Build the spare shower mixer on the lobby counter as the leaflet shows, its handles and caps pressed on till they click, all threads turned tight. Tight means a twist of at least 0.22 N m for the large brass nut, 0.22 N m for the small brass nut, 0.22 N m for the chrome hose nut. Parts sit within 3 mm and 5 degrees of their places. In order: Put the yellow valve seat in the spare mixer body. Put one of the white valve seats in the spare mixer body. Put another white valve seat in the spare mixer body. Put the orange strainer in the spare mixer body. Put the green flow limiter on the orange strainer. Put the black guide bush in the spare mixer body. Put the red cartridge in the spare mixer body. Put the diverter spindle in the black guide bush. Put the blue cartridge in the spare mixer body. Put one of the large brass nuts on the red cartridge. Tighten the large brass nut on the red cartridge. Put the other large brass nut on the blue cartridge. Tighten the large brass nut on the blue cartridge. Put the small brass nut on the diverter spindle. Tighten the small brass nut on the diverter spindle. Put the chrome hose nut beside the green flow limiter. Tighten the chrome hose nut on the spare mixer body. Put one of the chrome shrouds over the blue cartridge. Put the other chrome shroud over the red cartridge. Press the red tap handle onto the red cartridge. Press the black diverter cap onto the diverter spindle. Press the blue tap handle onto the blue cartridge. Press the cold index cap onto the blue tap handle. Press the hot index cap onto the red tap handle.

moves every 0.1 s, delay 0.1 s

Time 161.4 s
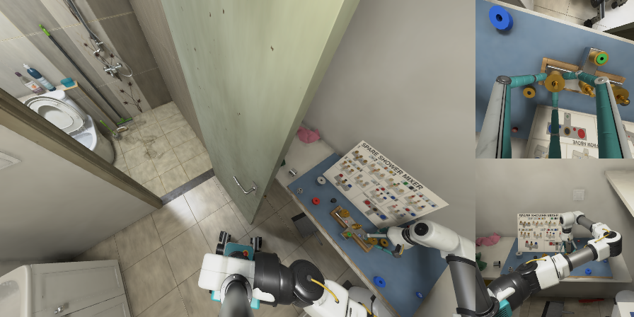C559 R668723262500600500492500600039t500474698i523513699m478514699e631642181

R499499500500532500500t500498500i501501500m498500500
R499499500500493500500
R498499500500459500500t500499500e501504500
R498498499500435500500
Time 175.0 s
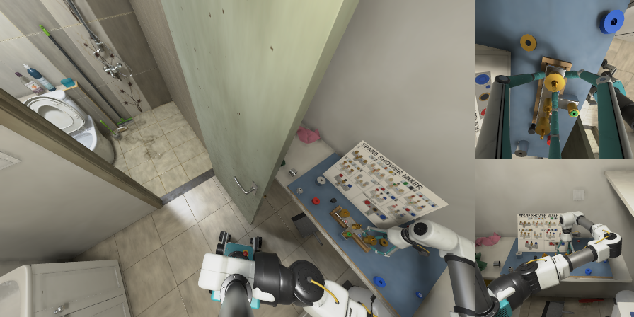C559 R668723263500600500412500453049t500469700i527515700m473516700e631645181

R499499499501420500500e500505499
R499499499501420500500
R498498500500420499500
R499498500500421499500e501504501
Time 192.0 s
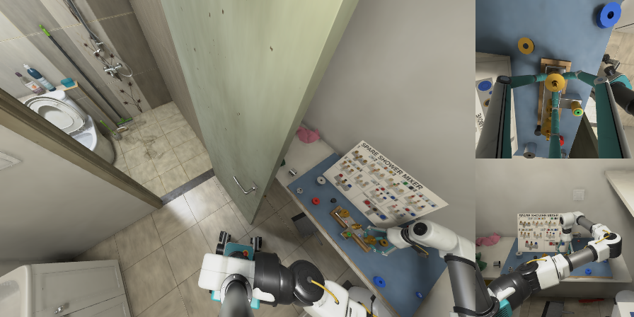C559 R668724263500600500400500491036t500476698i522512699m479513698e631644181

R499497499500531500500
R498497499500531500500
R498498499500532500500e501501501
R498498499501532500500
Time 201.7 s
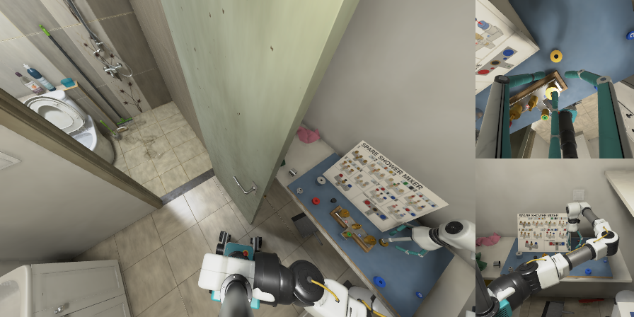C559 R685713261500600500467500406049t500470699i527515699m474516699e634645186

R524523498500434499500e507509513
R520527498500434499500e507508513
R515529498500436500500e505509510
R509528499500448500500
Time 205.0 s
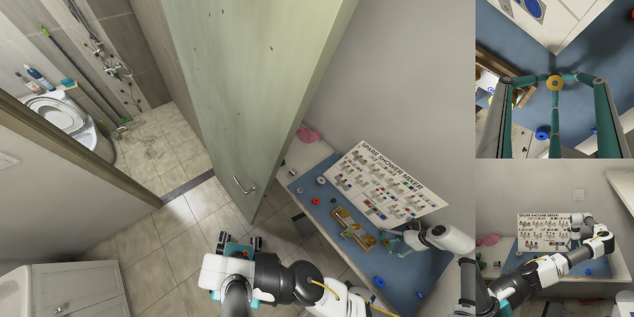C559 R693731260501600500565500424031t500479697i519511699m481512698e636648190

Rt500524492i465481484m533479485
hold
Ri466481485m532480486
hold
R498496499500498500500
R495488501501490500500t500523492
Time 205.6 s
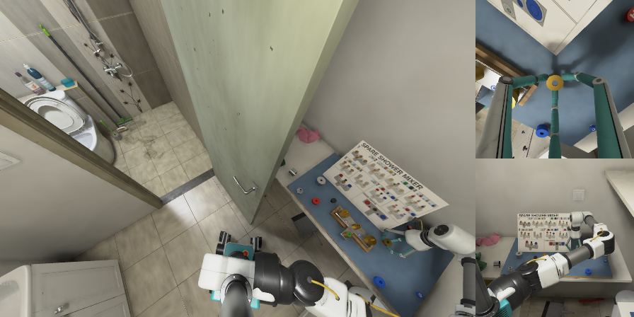C559 R693731260500600500565500424031t500479697i519511699m480512698e636648191

R490479504501479500500e501503501
R478469510501462500500e500502499
R465463516500447500500e499500498
R454462522500436500500e499500498
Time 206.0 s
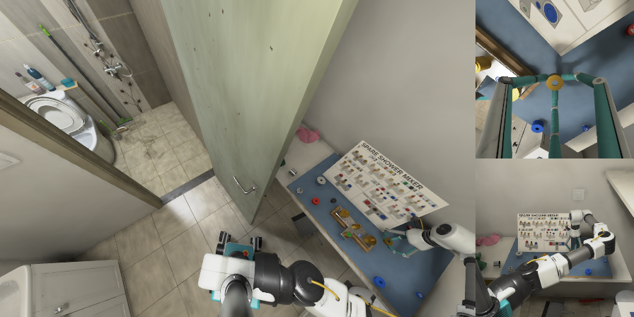C559 R689725262500600501582500443031t500479697i519511699m480512698e635648189

R448463524500431500500e501501502
R446466526500430500500
R445468527500430500500t500524492i465482484m533480485
R445474527500431500500
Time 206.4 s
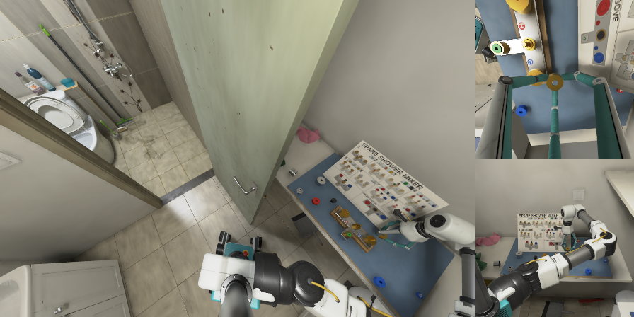C559 R674714270500600501599499512031t500479697i519511699m480512698e635647189

R447481525500435500500e505503511
R459495519499448501500
R474506512500464501500
R487509505500480501500
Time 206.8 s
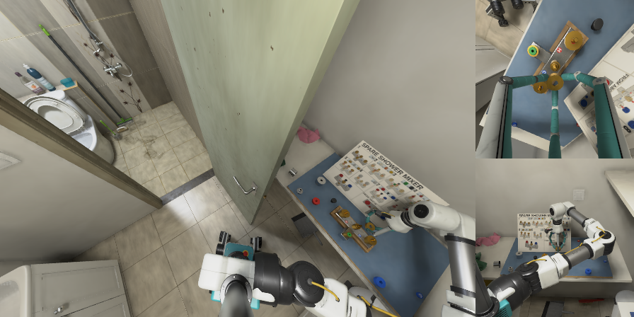C559 R659709278500600500570500571031t500479697i519511699m480512698e637648192

R495507501
hold
hold
hold
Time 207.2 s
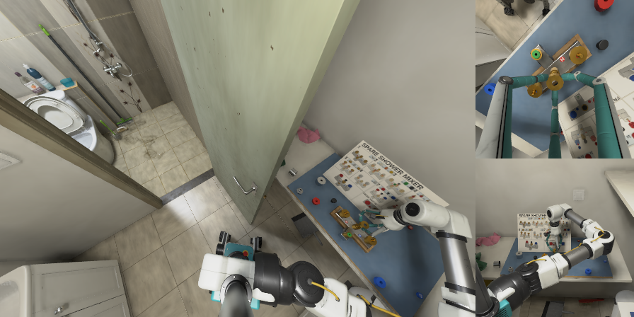C559 R658711278499600501561500579031t500479697i519511699m480512698e637648192

hold
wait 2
R498504499t500523493i466481484m533481485
R497511499
R497520499
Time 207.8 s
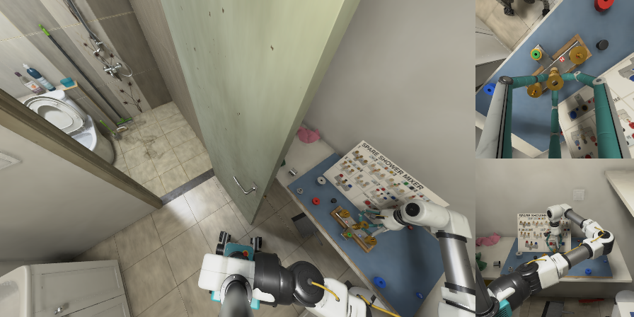C559 R658713278499600501561500579031t500479698i519511699m481512698e637648191

R498524499500500499500
R498524499t500523493i466483485m532481486
R499519500
R498512499
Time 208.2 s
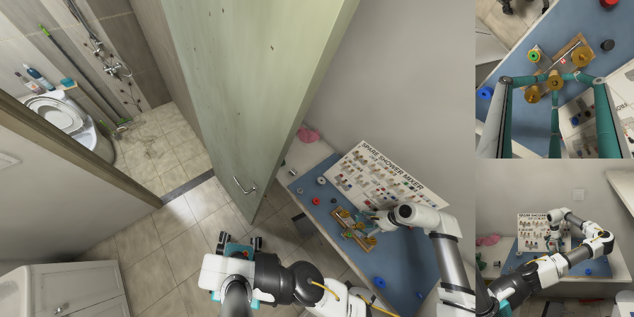C559 R657719278500600500561500579031t500479698i519511699m480512698e637647191

R498505500500500500500t500521493i468483485m531482486
hold
Ri469483486m530483487
R499498499i469483486m531483486
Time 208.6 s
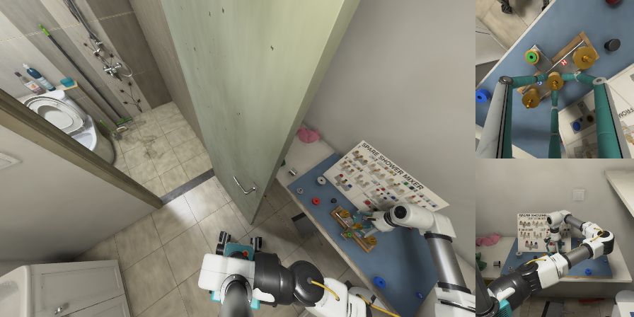C559 R657722278500600500561500579031t500479698i518511698m480511698e637647191

Rt500522493i468482486m532482486
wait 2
R499498500500524500500e501503501
R499498500500548500500
R499498500500569500500i468483486m531483487
R499498500500577500500e501500503
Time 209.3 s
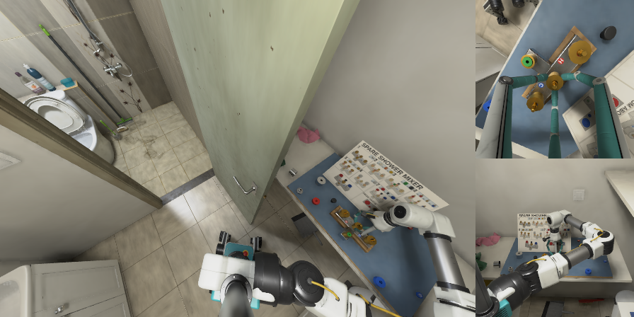C559 R657722279500600500586500551031t500479698i519511698m481511698e637648192

R499498500500579500500
R499498500500580500500
R499498500500580500500e500499500
R499498499500580500500
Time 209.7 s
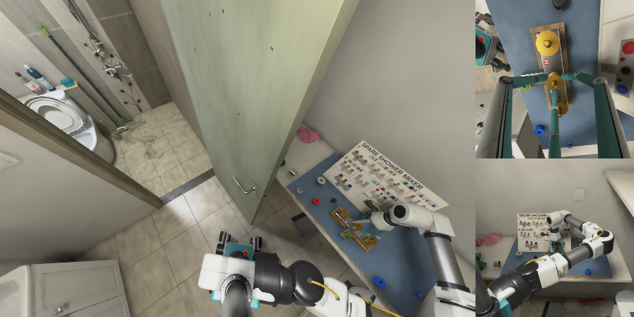C559 R657722279500600500595500468031t500479698i519511698m481512698e637647192

R499499499500580500500e500502499
R499498499500580500500t500521494i469484487
R499498499500581500500
R499498499500581500500e500499500
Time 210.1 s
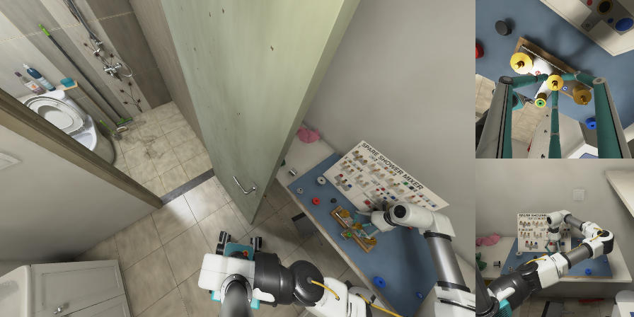C559 R658722279500600500537500407031t500479698i519511698m481512698e637647192

R499499499500581500500t500520494i470485488m529484488
R499499499500580500500t500519494i471485488m528484488
R499499499500580500500i472486489m527485489e500500500
R499498499500580500500t500518495i473486489
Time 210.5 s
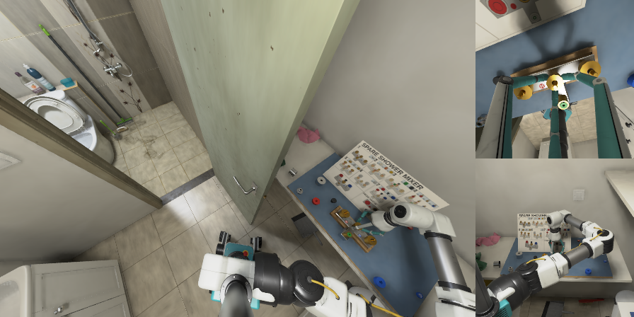C559 R658722279500600500444500417031t500479698i519511698m481512698e637646192

R499498499500580500500
R498498499500580500500e500500500
R498499499500581500500m526485489
R498499499500581500500
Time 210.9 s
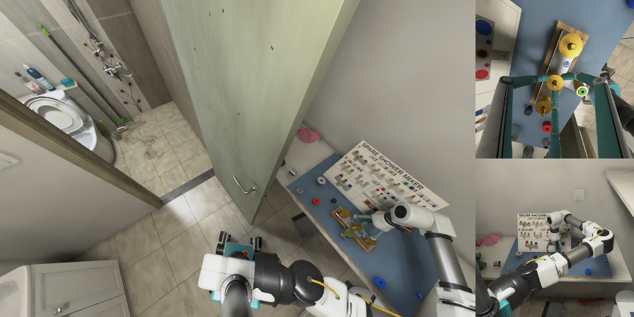C559 R658722278500600500402500478031t500479698i519511698m481512698e637646191

R498499500500581500500e501500502
R498499500500580500500
R499498500500580500500
R499499500500580500500t500513496i479491493m519489493e500499500
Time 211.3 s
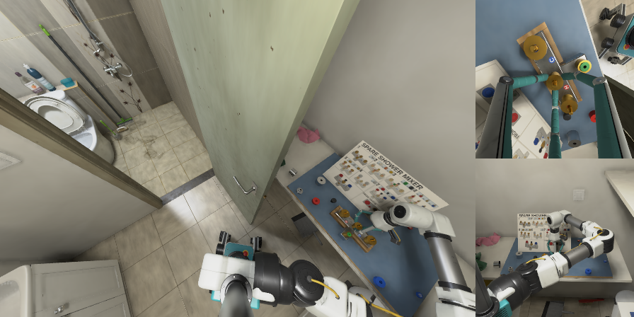C559 R658723279500600500420500560031t500478698i519511698m481512698e637646192

R499499500500580500500t500504499i493497498m506496498
R499499500500577500500t500499500i500501500m499500500
R499499500500559500500t500499500i501501500m499501500e500501499
R499499500500533500500t500499500m498501500
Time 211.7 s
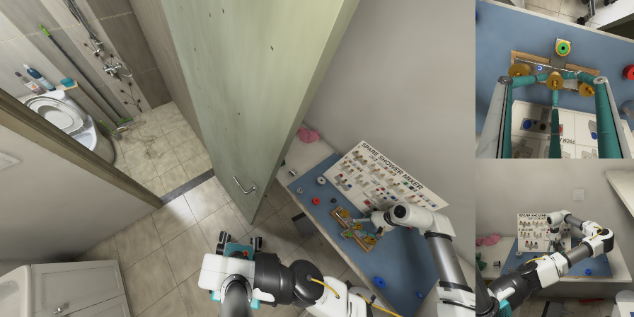C559 R658723279500600500495500600035t500476699i522512699m480513698e637645192

R498498500500493500500t500498500i501501500m498501500
R498498499500458500500
R498498499500434500500e500502499
R499498499500424500500t500499500i501501500
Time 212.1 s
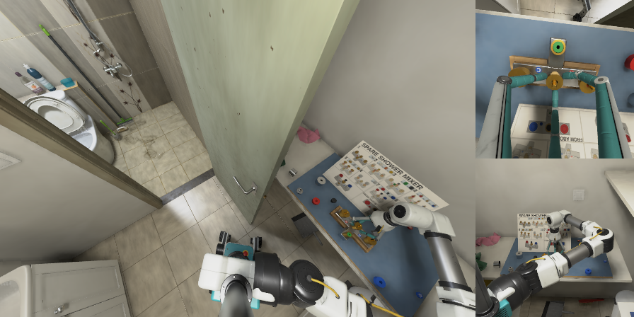C559 R657723279500600500466500594038t500474699i522512699m478514698e637645192

R499499499500420500500m499500500
R499499499500419500500t500498501i501501501m498500501e500502499
R499499499501419500500i501501501
R499498499501419500500i501501500e500504499
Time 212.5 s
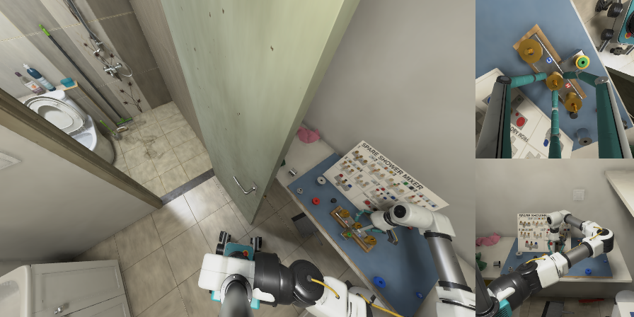C559 R658723279500600500406500535042t500472699i524514700m476514699e637646192

R499498499500419500500
R498499500500418499500
R498499500500418499500e501503502
R498499499500418499500
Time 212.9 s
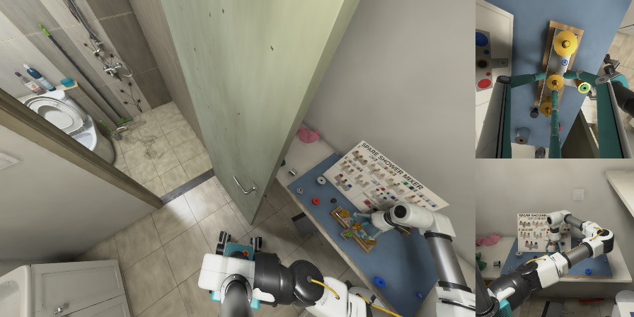C559 R658723279500600500413500450043t500472700i524514699m476514699e637646192

R499498499500418500500
R499498499500419500500e500502499
R499498499500419500500
R499499499500419500500e500504499
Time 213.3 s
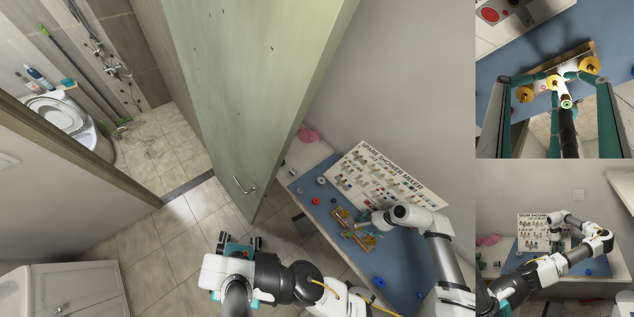C559 R658723279500600500483500401043t500472700i524514699m476514699e637647192

R499499499500418500500
R498499499500418500500
R498498500500418500500e500502499
R498498499500418500500
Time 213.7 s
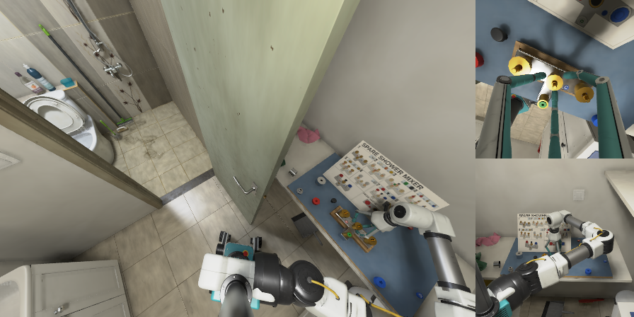C559 R658723279500600500565500424043t500472700i524514699m476514699e637647191

R499498499500419500500
R499499499500419500500e500502499
R499499500500419500500
R499499500500418500500t500503500i498499500m502499500e501504501
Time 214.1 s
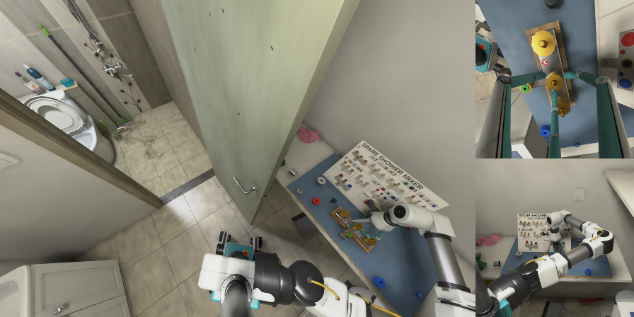C559 R658723279500600500599500513043t500472700i524514699m476514699e637647191

R498498500500418500500t500505500i496498500m504498500
R498498500500422500500t500505500i496498500m504498500
R499498499500443500500t500501500i496498500m503498500
R499499499500467500500t500509497i490494497m511494497
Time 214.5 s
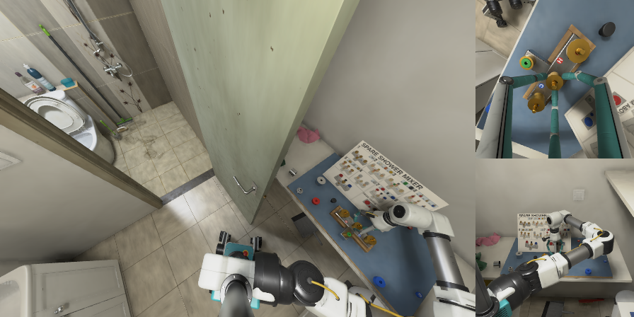C559 R658723279500600500563500578035t500476700i520512699m479512700e637648192

Rt500522492i476485490m526485489
Rt500523492i474484489m528485489
Rt500521493i475484490m526486490
Rt500521493i474484489m527485489
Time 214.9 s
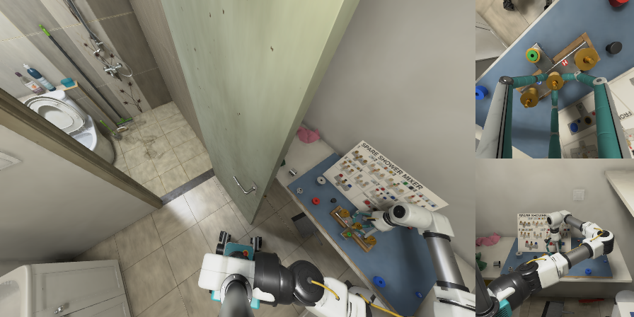C559 R658723279500600500557500582031t500478699i519512699m481511699e637648192

R499498500500504500500
R499498500500524500500e500503499
R499498500500548500500
R499498500500567500500
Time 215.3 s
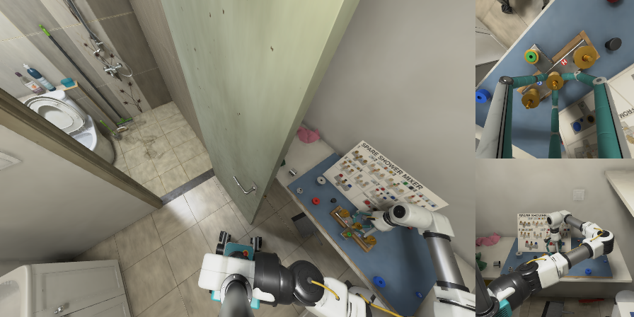C559 R658723279500600500572500570031t500478699i519511699m482512699e637648192

R499498500500576500500t500523492i472484488m527483488e500502499
R499498500500579500500t500526491i468482486m531481486
R499498500500580500500t500529489i464480483m534479483
R499498500500581500500t500530489i462479482m536478482
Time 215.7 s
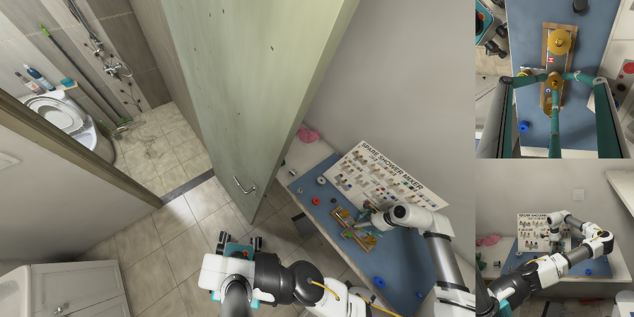C559 R657723279500600500599500483030t500479698i519511698m482512699e637648192

R499498500500581500500i463479482e500500500
R499498500500581500500
R499498499500581500500t500529489m536477482
R499498499500581500500e500500500
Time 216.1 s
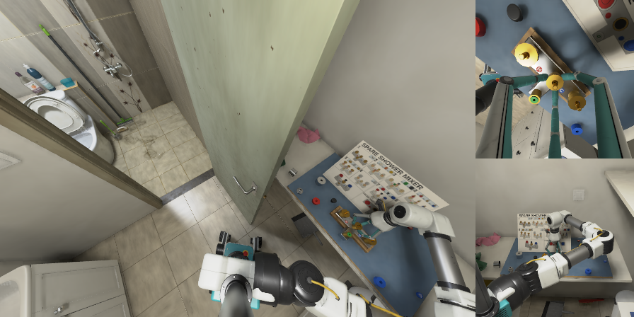C559 R657723279499600500560500420030t500479698i519511698m482512699e637647192

R499498499500581499500
R499498499500581499500t500526491i466481485m532479485
R499498499500581500500t500519494i474486489m524483489e500499500
R499498499500582500500
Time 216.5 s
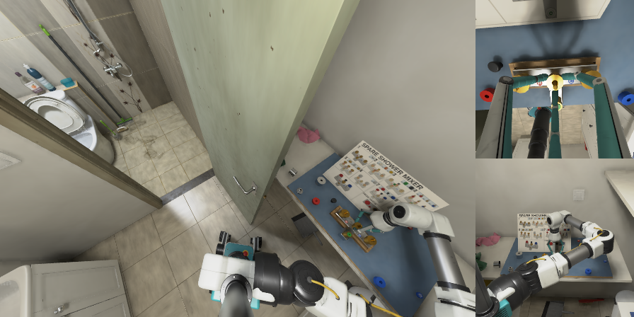C559 R658723279500600500477500403031t500479698i519511699m482512699e637646191

R499498499500582500500t500520494e500500500
R499498499500581500500i472485489m526483489
R499498499500581500500e500500500
R499498499500581500500
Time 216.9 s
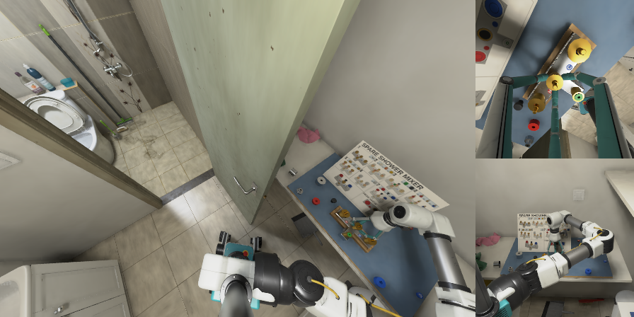C559 R658723278500600500410500456031t500478698i519511699m481511699e637646191

R499498499500581500500
R499498499500581500500e500499500
R499498499500581500500
R499498499500581500500e501503502
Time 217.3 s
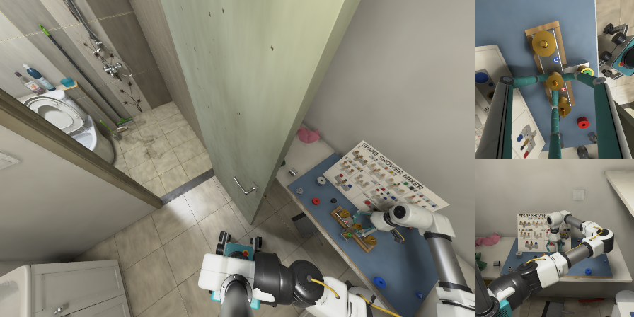C559 R658723278500600500408500540031t500478698i519512699m481511699e637645191

R499498500500581500500t500515495i479488492m520487492
R498498500500581500500t500505499i493496498m507496498
R498498500500578500500t500499500i500501500m499500500
R498498499500559500500t500499500i500501500m498500500
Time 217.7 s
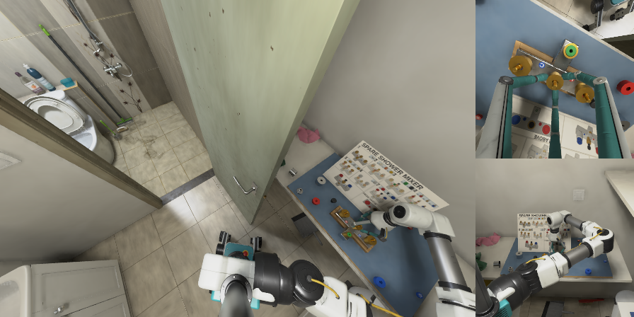C559 R658723279500600500472500596034t500477699i521511699m481512699e637645192

R498498499500533500500t500499500i501501500m498500500
R499498499500493500500t500498500i501501500m498501500e500502499
R499498499500459500500i501501500
R499499500500435500500i501501500m498501500e501505501
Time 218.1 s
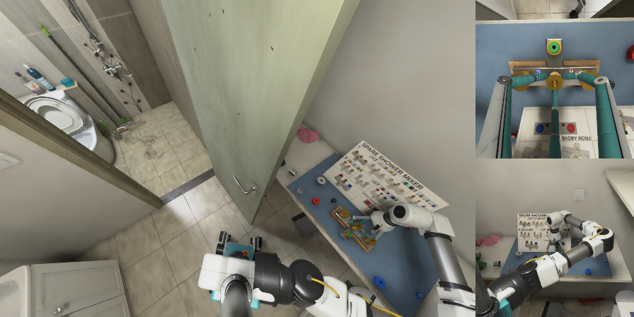C559 R658723279500600500484500599038t500474699i522513699m478513699e637645192

R499499500500424500500t500499500i502501500
R498499500500420500500t500498500m498501500
R498499499500419500500e500502499
R498498499500418500500
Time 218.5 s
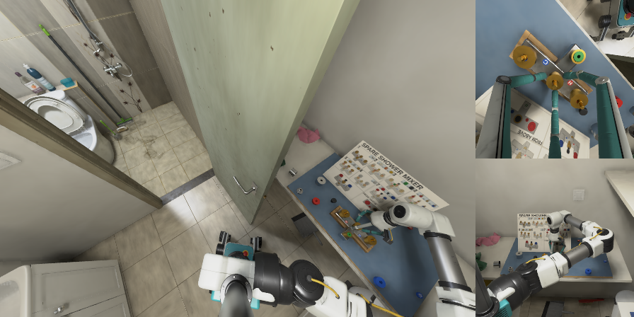C559 R658723279500600500416500555042t500472699i524514699m476514699e637645192

R499498499501418500500i501500500e500504499
R499498499501418500500
R499499499501419500500t500500501
R499499499500419499500e500502499
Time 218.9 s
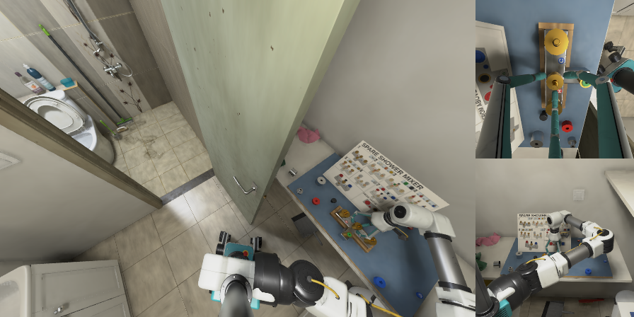C559 R658723279499600500405499470043t500472699i524514699m476515699e637646191

R499499499500419499500
R498498500500418499500e501505501
R498498499500418500500
R498498499500418500500
